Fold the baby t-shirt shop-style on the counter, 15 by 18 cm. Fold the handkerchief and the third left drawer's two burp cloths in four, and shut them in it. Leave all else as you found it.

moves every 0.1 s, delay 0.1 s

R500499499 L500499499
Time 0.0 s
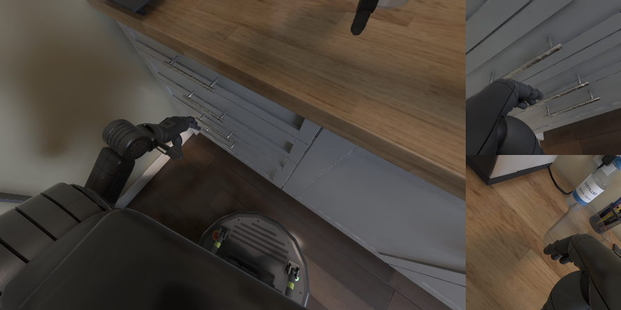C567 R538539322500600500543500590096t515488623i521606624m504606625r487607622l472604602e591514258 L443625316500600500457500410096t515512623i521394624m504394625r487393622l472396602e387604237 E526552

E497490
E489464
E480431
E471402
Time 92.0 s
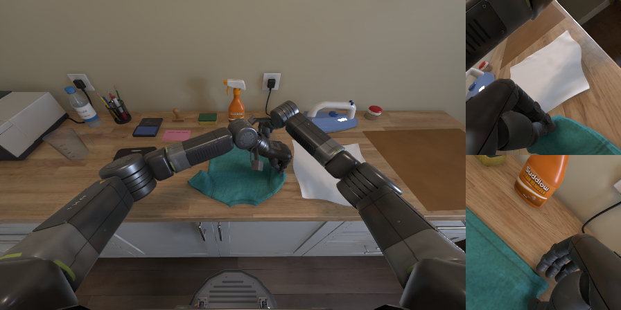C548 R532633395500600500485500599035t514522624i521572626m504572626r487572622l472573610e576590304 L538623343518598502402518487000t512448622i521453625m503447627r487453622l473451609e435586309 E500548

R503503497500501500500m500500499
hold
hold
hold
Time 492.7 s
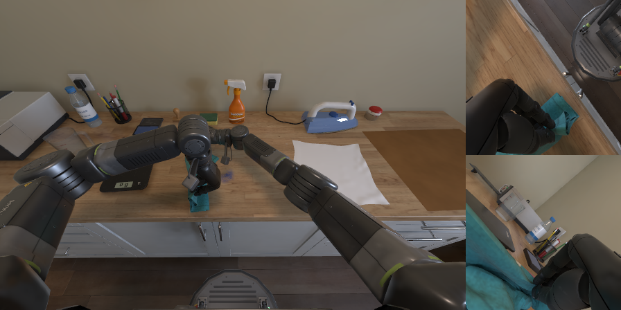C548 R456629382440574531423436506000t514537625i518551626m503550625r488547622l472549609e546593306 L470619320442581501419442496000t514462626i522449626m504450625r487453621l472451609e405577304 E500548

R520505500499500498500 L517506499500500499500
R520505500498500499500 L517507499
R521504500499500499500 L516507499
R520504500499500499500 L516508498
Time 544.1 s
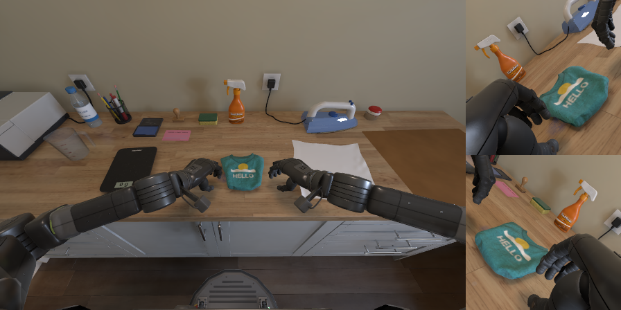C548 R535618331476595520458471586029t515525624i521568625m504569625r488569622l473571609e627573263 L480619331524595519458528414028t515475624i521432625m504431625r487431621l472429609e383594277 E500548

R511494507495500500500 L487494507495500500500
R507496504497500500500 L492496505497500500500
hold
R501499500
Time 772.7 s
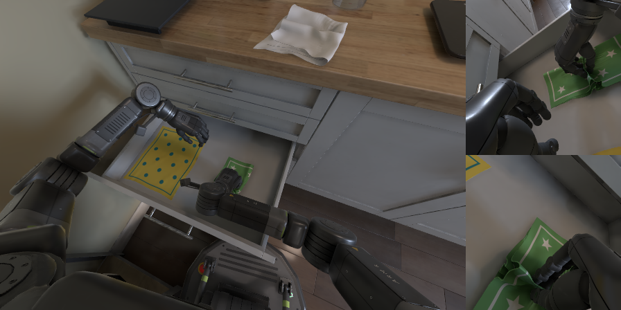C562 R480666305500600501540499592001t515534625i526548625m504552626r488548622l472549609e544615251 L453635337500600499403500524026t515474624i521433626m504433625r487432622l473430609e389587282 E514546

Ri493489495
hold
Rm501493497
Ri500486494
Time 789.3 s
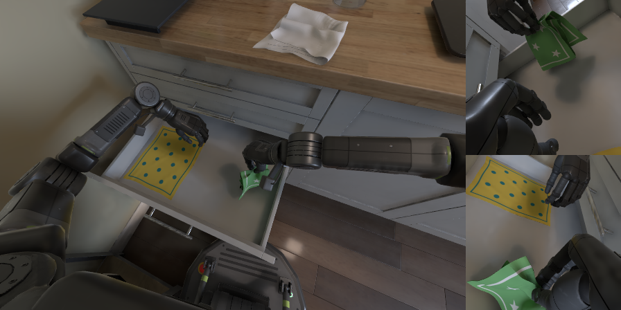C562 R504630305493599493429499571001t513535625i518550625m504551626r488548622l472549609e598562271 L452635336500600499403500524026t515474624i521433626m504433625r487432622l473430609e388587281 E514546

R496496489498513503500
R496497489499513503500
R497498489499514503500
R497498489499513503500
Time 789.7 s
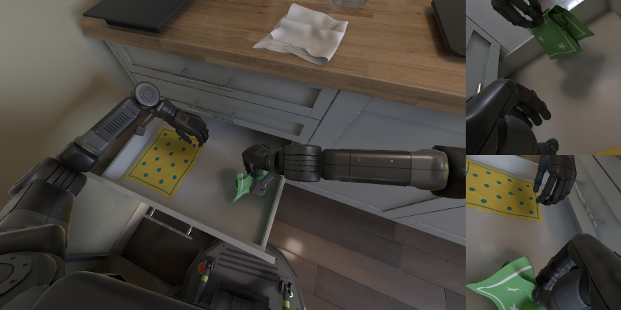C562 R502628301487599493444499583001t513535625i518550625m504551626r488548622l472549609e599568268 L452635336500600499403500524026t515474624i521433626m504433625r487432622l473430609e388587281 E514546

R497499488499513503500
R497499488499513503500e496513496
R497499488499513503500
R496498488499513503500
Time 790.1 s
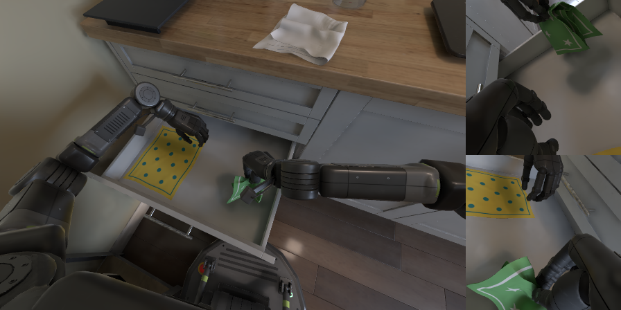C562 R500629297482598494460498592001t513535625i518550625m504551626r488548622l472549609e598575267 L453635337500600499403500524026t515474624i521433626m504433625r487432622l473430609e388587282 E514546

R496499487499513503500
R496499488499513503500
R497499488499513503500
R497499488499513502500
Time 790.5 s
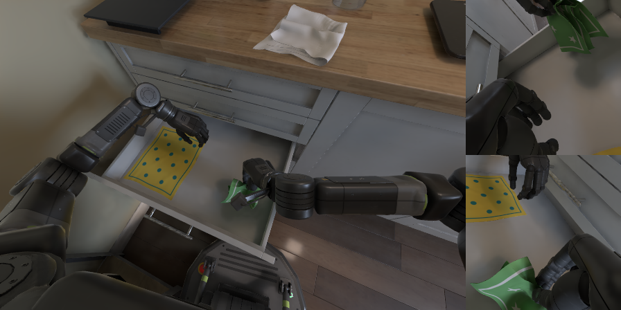C562 R498629293477597496478498597001t512535625i518550625m504551626r488548622l472549609e595582265 L453635337500600499403500524026t515474624i521433626m504433625r487432622l473430609e388587282 E514546

R497499487498513502500e489513500
R497499488499513503500e489513500
R497499488499513503500e489515498
R497500488500513504500e488517496
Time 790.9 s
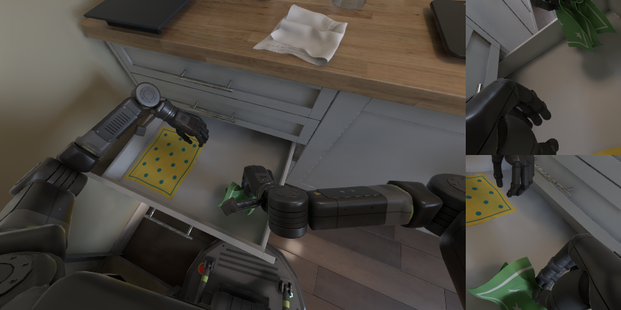C562 R497628288473596499496499600001t512535625i518550625m504551626r488548622l472549609e591587265 L453635336500600499403500524026t515474624i521433626m504433625r487432622l473430609e388587282 E514546

R497500488500513504500e488517495
R498501487501513504500e488517494
R498501488501513504500
R497501488501513504500
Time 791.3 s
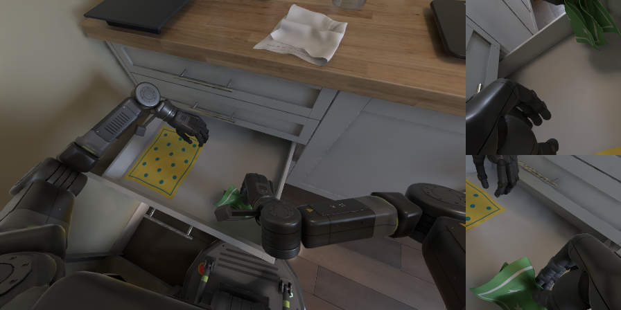C562 R496629284468594506514499599001t512535625i518550625m504551626r488548622l472549609e586595262 L453635337500600499403500524026t515474624i521433626m504433625r487432622l473430609e388587282 E514546

R497501488501513504500
R498502488501513504500
R498503489500512504500
R498502490500510503500e488512495
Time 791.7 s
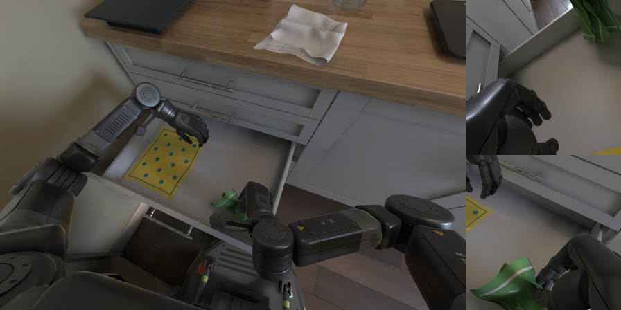C562 R494630281464593512530499595001t512535625i518550625m504551626r488548622l472549609e582600260 L453635337500600499403500524026t515474624i521433626m504433625r487432622l473430609e388587282 E514546

R498501492501508502500
R499500494501506502500
R500500497500504501500
R500500498
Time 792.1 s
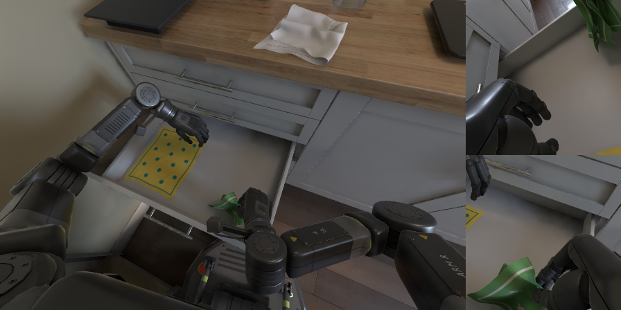C562 R494630278463591516540500592001t512535625i518550625m504551626r488548622l472549609e577605257 L453635337500600499403500524026t515474624i521433626m504433625r487432622l473430609e388587282 E514546

hold
hold
hold
hold
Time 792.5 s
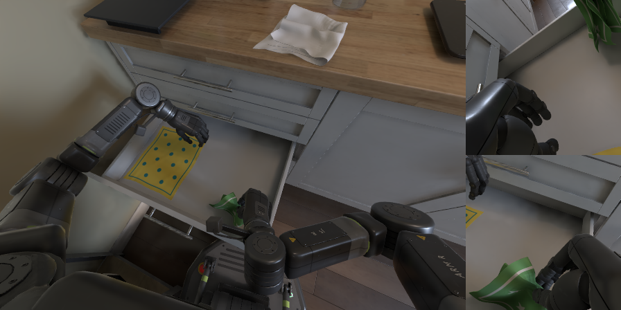C562 R493631278463591516540500592001t512535625i518550625m504551626r488548622l472549609e577605257 L453635337500600499403500524026t515474624i521433626m504433625r487432622l473430609e388587282 E514546

hold
hold
hold
hold
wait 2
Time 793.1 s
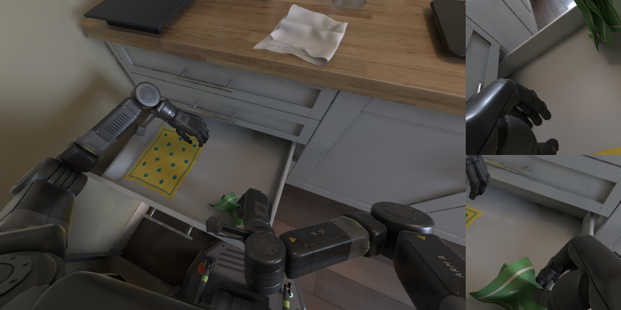C562 R493631278463591516540500592001t512535625i518550625m504551626r488548622l472549609e577605257 L453635337500600499403500524026t515474624i521433626m504433625r487432622l473430609e388587282 E514546

R501503501499500501500
R500508502
R500514505497500502500
R499518509495500502500e507499497
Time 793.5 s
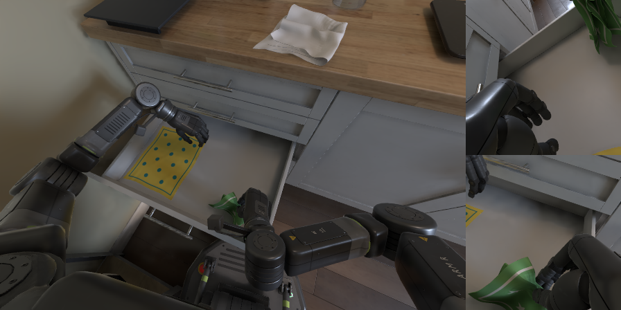C562 R493634279462591514540502592001t512535625i518550625m504551626r488548622l472549609e578606256 L453635337500600499403500524026t515474624i521433626m504433625r487432622l473430609e388587282 E514546

R498518515493500501500e505496501
R497516521493500500500e501495506
R496513525493499500500e498495508
R496510527493499499500e496494510
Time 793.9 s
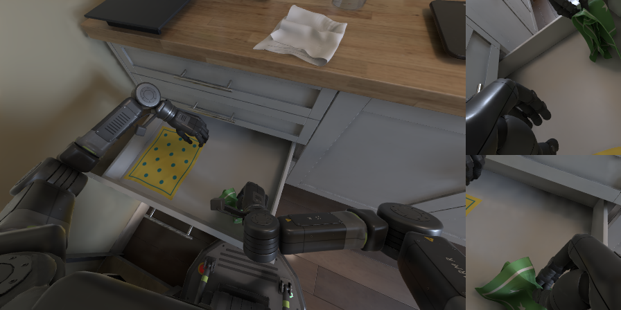C562 R492641287461592505540512591001t512535625i518550625m504551626r488548622l472549609e579604257 L453635337500600499403500524026t515474624i521433626m504433625r487432622l473430609e388587282 E514546

R496508527493499498500e493493512
R497510526492499498500e491493512
R497512526492499497500e489493513
R498512527492499496500
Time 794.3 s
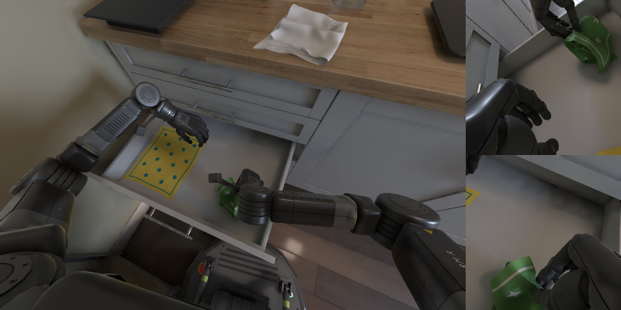C562 R491646297464593494539521590001t512535625i518550625m504551626r488548622l472549609e576601262 L453635336500600499403500524026t515474624i521433626m504433625r487432622l473430609e388587282 E514546

R498512526491498495500
R498513526491498495500
R499513526491498496500
R500513526491498496500
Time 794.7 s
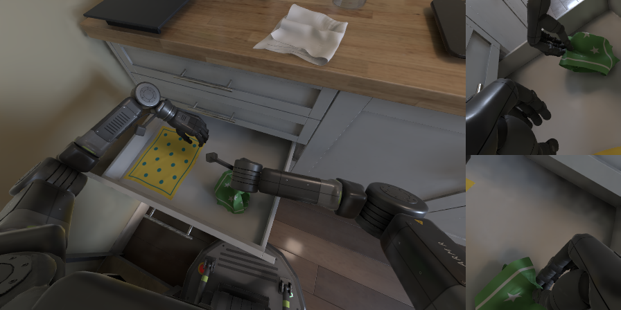C562 R490651308470594481538530588001t512535625i518550625m504551626r488548622l472549609e569599267 L453635336500600499403500524026t515474624i521433626m504433625r487432622l473430609e388587282 E514546

R501514525491498496500
R501514525492497497500e480490513
R502514526492497497500
R503513526492497497500
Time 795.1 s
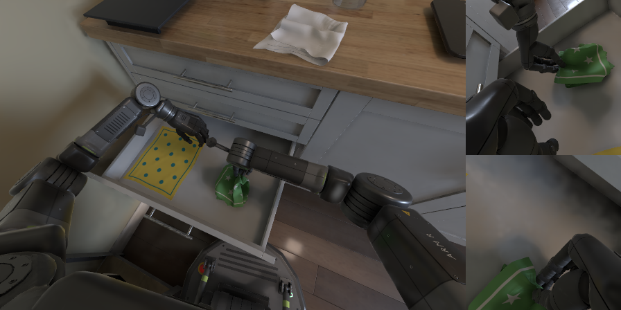C562 R491658318476592468536539585001t512535625i518550625m504551626r488548622l472549609e562595272 L453635337500600499403500524026t515474624i521433626m504433625r487432622l473430609e388587282 E514546

R504511523493498497500
R505508521495498497500
R505506517497499498500
R504504512498499498500
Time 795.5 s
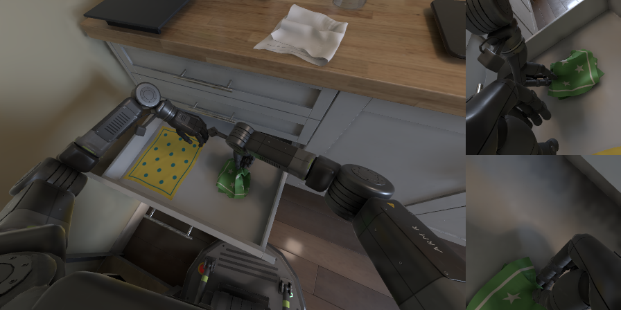C562 R492662326480589460536545582001t512535625i518550625m504551626r488548622l472549609e554592275 L453635336500600499403500524026t515474624i521433626m504433625r487432622l473430609e389587282 E514546

R503501506
hold
hold
hold
Rt505522492i502488495m500495497r499501500l500501500
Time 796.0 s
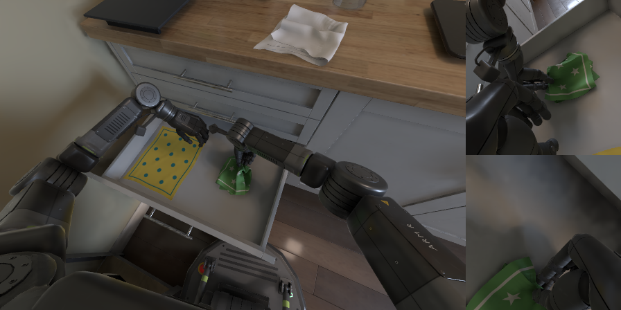C562 R493662328482589459536545582001t512535625i518550625m504551626r488548622l472549609e552592275 L453635336500600499403500524026t515474624i521433626m504433625r487432622l473430609e388587282 E514546

Rt504510497i503499499m500504499r499509501l499509501
Rt503497499i502513500m500513499r500514501l499515501
Rt502491500i501515500m500515500r500516501l500517500
Rt501488500i501516499m500513500r501510499l501510499
Rt500492500i500509500m500506500r500507499l501507499
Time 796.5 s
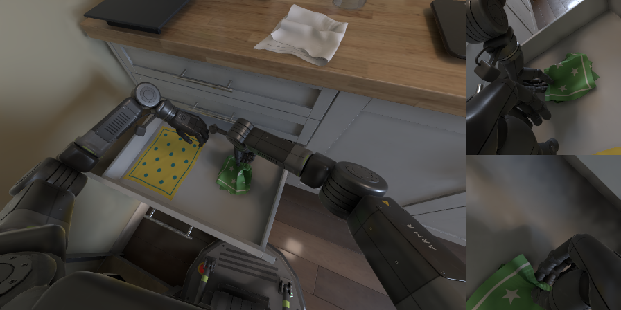C562 R493662328482589459536545582018t515530624i521562625m504565625r487563623l472565610e552592275 L453635336500600499403500524026t515474624i521433626m504433625r487432622l473430609e389587282 E514546

Rt500498500i500503500m500501500r500504499
hold
hold
hold
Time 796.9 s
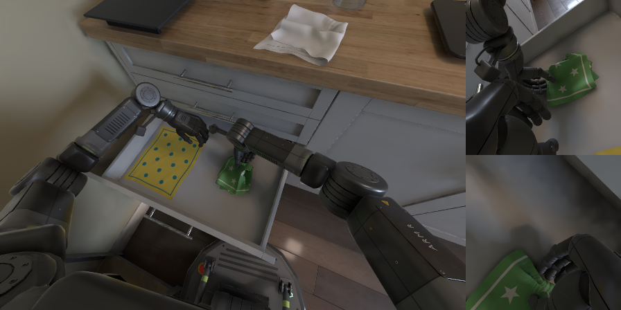C562 R493662328482589459536545582027t515526624i521568625m504567625r487568622l472570609e552592275 L453635336500600499403500524026t515474624i521433626m504433625r487432622l473430609e389587282 E514546

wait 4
R500499500
R501499501502500499500
R502499502504500499500
R502499502506500498500
R503499503507500497500
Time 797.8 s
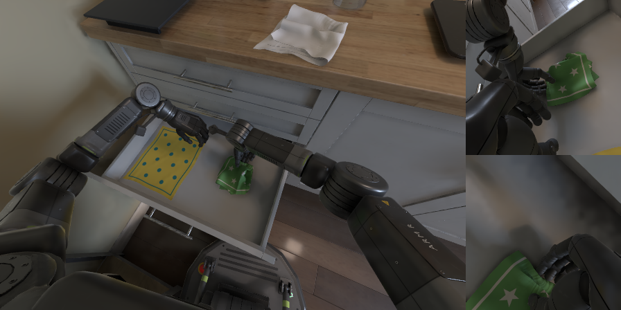C562 R494663329483591463537541584027t515526624i521568625m504567625r487568622l472570609e552592275 L453635336500600499403500524026t515474624i521433626m504433625r487432622l473430609e389587282 E514546

R503499504508500496500
R504499504508501496500
R504498504508501496500
R504498504509500496500
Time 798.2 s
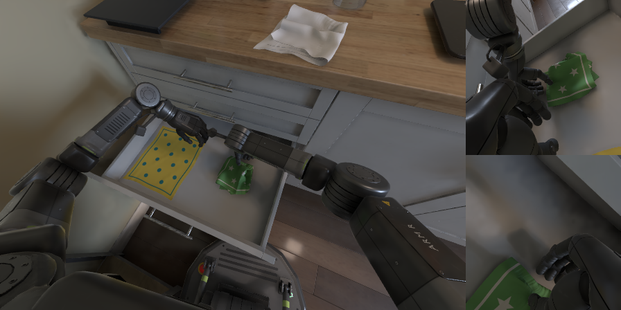C562 R495663331488595472539531587027t515526624i521568625m504567625r487568622l472570609e553592275 L453635336500600499403500524026t515474624i521433626m504433625r487432622l473430609e389587282 E514546

R504497505509500496500
R504496505509500497500e502497502
R504496504508500497500
R504495503508500497500
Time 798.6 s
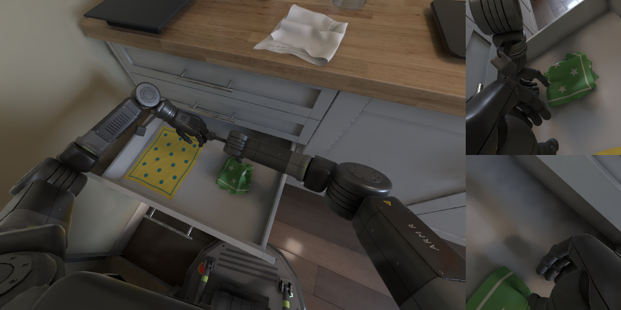C562 R496662334493599485540516590027t515526624i521568625m504567625r487568622l472570609e555592275 L453635336500600499403500524026t515474624i521433626m504433625r487432622l473430609e389587282 E514546

R503494502508500496500
R503491500508498496500
R502489497507496497500
R503485495507494498500e513504496
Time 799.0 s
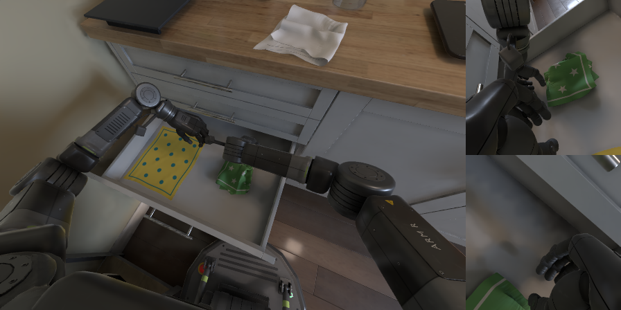C562 R498659335498600495538505592027t515526624i521568625m504567625r487568622l472570609e557591275 L453635336500600499403500524026t515474624i521433626m504433625r487432622l473430609e389587282 E514546

R504480493507494498500e516504495
R504478492506494498500
R504478492505495498500
R503482493503496499500
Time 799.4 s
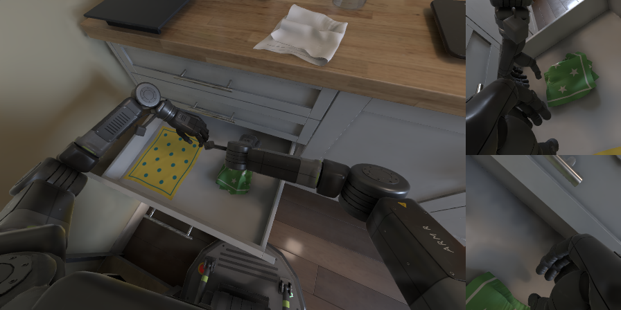C562 R499651332501600504531496595027t515526624i521568625m504567625r487568622l472570609e563591274 L453635336500600499403500524026t515474624i521433626m504433625r487432622l473430609e388587282 E514546

R502486495502497499500
R502490496502498499500
hold
hold
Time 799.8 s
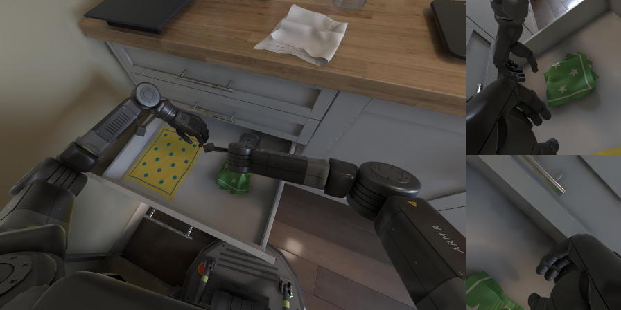C562 R500648331502600507528493596027t515526624i521568625m504567625r487568622l472570609e565590274 L453635336500600499403500524026t515474624i521433626m504433625r487432622l473430609e388587282 E514546

hold
R501499499499497501500t500497500i500503500m500503500r500503500l500503500 Lt500503500i500497500m500497500r500497500l500497500
R502499497499494501500t500496500i500504500m500504500r500504500l500504500 Lt500504500i500496500m500496500r500496500l500496500
R504499496499491500500i500503500
R505499495499488500500
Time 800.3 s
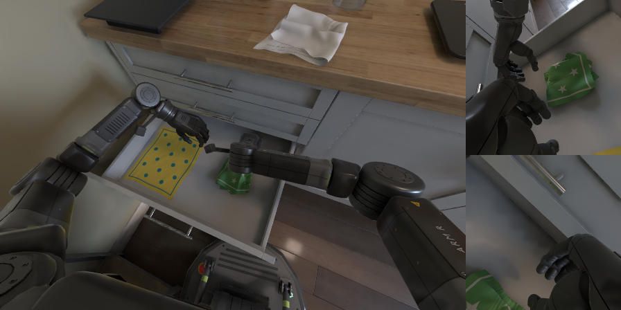C562 R500648331501600506524494597031t515524624i521570625m504570625r487570622l472572609e567590274 L453635336500600499403500524031t515476624i521431626m504430625r487430622l472428609e389587282 E514546

R506498494499485500500
R507498494499484500500e521491499
R506498494498483500500
R506499494498483500500 L501499499
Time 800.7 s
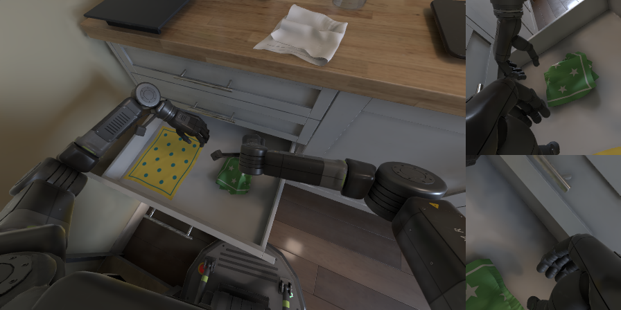C562 R502647328501600505502495600034t515522624i521571625m504571625r487572622l472574609e576587273 L453635336500600499403500524034t515478624i521429626m504429625r487428622l472426609e388587282 E514546

R505499494498483500500 L503499495500501500500
R505499494498484501500 L505500490
R504498495498483501500 L508502485500502500500
R503498495498483500500e512487501 L510503481501502500500
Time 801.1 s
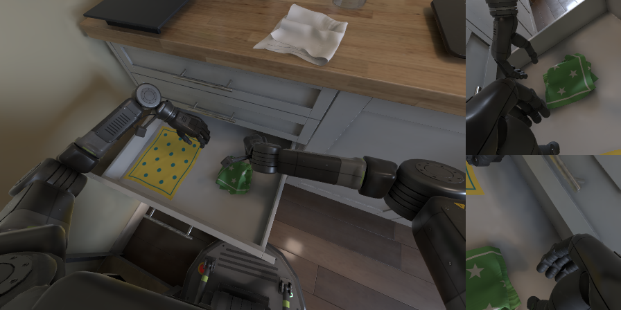C562 R504647326500600502479498598034t515522624i521571625m504571625r487572622l472574609e583584272 L454635334500600499403500525034t515478624i521429626m504429625r487428622l472426609e388587280 E514546

R502499496499483500500e510487502 L513504477501503500500
R501500496499483500500e509488501 L515504475500503500500
R502501496500484500500e508490501 L517505476500503500500
R502500497500483501500 L518506476500503500500
